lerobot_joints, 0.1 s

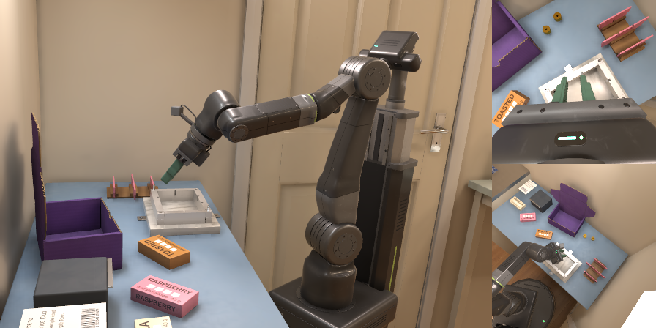R joints 22 3 99 -24 50 43, 409 -279 117, 34 -47 -81, -81 -59 0, 24. Torso joints 220. Base. Camera 1125 685 487, -69 -67 -26, -71 70 7
{"j1.pos": 21.9, "j2.pos": 2.6, "j3.pos": 98.8, "j4.pos": -23.7, "j5.pos": 50.0, "j6.pos": 42.8, "grip.pos": 22, "t1.pos": 220.4, "forward.pos": 0.0, "left.pos": 0.0, "turn_left.pos": 0.0}

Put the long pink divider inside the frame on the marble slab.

{"j1.pos": 24.8, "j2.pos": 6.7, "j3.pos": 95.6, "j4.pos": -28.8, "j5.pos": 53.2, "j6.pos": 54.1, "grip.pos": 22, "t1.pos": 220.4, "forward.pos": 0.0, "left.pos": -0.2, "turn_left.pos": 0.0}
